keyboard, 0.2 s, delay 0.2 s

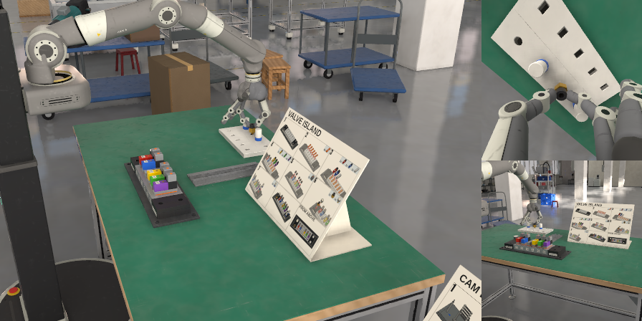R 47 745 1941, 0 100 0, -93 0 38, 15, tips 0 -21 174, 30 111 168, 0 17 177, -30 107 171. Base. Camera 809, 0 42 91, 100 0 0

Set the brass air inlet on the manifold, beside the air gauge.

> a14 r7 s10 x15 index 0 -4 2 ring 0 -6 4
